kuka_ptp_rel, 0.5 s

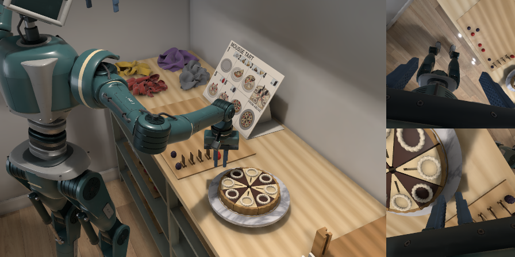R joints 93 125 -107 112 -98 78 -34, 168 -575 113, -1 -1 -100, -38 93 0, 18. L joints 150 5 -109 75 -30 98 -117, 351 -18 520, 0 0 -100, 0 -100 0, 110. Torso joints 488. Base. Camera -751 -914 928, 74 36 -57, 43 -90 0

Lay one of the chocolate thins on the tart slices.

R: PTP_REL {A1 0.27, A2 -14.00, A3 -3.86, A4 8.50, A5 -3.18, A6 -1.43, A7 3.85}
L: PTP_REL {A1 0.04, A2 -0.05, A3 0.02, A4 -0.17, A5 0.03, A6 0.14, A7 -0.03}
SET_torso({t1 -0.8})
